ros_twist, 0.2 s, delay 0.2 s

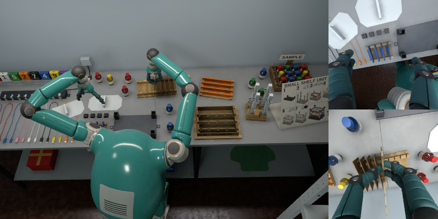R 561 27 181, 0 5 -100, -19 98 5, 0, tips 0 -8 145, 12 7 147, -12 7 146. L 294 326 249, 0 0 -100, 0 -100 0, 126, tips 0 75 145, 12 -74 147, -12 -74 147. Base. Camera -524 -407 1551, 54 19 -82, 26 -96 -5

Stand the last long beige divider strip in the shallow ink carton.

right_twist: {linear: {x: -0.027, y: -0.131, z: 0.093}, angular: {x: -0.03, y: -0.03, z: -0.65}}
right_gripper: {position: 0.000}
right_thumb: {thumb_x: 0.000, thumb_y: 0.000, thumb_z: 0.000}
right_index: {index_x: 0.000, index_y: 0.000, index_z: 0.000}
right_middle: {middle_x: 0.000, middle_y: 0.000, middle_z: 0.000}
left_twist: {linear: {x: 0.000, y: 0.000, z: 0.000}, angular: {x: 0.00, y: 0.00, z: 0.00}}
left_gripper: {position: 0.126}
left_thumb: {thumb_x: 0.000, thumb_y: 0.000, thumb_z: 0.000}
left_index: {index_x: 0.000, index_y: 0.000, index_z: 0.000}
left_middle: {middle_x: 0.000, middle_y: 0.000, middle_z: 0.000}
cmd_vel: {linear: {x: 0.000, y: 0.000}, angular: {z: 0.00}}
